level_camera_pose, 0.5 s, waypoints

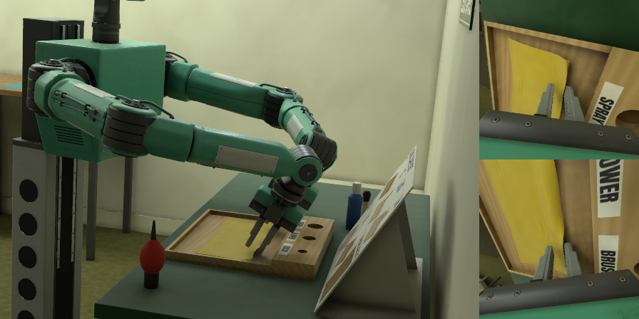R 73 546 1665, -41 91 10, 88 42 -21, 18. L 120 545 1849, -42 90 9, 88 43 -20, 18. Base. Camera 580, 1 21 98, 100 -7 0
R518636666459591510588542479018 L530636712458590509588543480018 B500500500

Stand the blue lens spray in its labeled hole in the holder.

R517622662464593509592537489059 L536622714461592508591540489056
